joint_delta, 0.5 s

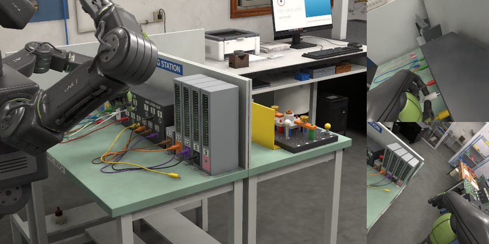R joints 142 49 -77 120 111 -105 75, 302 -166 440, 0 0 -100, 100 0 0, 96, tips 15 -12 123, 21 106 124, 4 106 125, -13 107 122, -28 104 102. L joints 98 47 -117 68 -119 77 -53, 612 480 96, 29 3 -96, 2 -100 -2, 2, tips 15 -35 106, 18 -58 108, 7 -45 62, -10 -42 56, -22 -41 51. Torso joints 379. Base. Camera -258 -1347 710, 50 81 -31, 85 -53 -3

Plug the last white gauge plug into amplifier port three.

R499500499499499501499500 L494484503473505497492498t500491496i502511492m500500500r499499500l500500500 B500500500
